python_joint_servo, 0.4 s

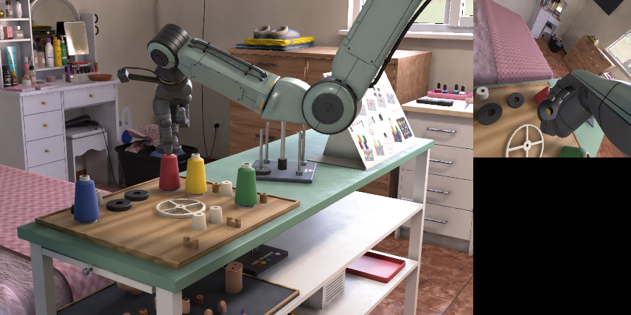R joints -16 20 93 -37 -96 58, 655 48 151, 0 -4 -100, 62 -79 3, 49, tips 19 19 148, 31 87 150, 8 87 150, -13 52 67. Torso joints 752. Base. Camera -245 1083 464, 55 -80 -25, -82 -57 1
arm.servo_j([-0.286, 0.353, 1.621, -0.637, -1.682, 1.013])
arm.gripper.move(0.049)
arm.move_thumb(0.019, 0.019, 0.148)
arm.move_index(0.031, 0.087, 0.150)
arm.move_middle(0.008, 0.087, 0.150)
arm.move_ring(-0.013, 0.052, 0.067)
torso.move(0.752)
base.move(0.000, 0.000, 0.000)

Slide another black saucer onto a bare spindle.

arm.servo_j([-0.124, 0.407, 1.607, -0.657, -1.737, 0.999])
arm.gripper.move(0.034)
arm.move_thumb(0.020, 0.030, 0.147)
arm.move_index(0.030, 0.082, 0.150)
arm.move_middle(0.008, 0.081, 0.149)
arm.move_ring(-0.013, 0.052, 0.068)
